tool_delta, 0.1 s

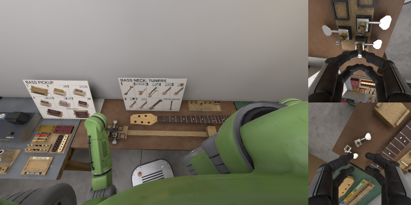R 572 652 227, 0 100 0, -58 -1 81, 25, tips 18 -21 146, 18 21 147, -18 21 147, -18 -21 147. L -334 708 227, -30 94 13, -3 13 -99, 4, tips 18 10 146, 18 -10 146, -18 -5 145, -18 5 145. Base. Head -16 57. Camera 785, 0 84 54, 100 0 0

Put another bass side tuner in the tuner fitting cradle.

R500499500500500500499t500500501i500501500m500501500r500499500 L500501500500503501496t500481490i500527485m500525484r500475485 B500500500
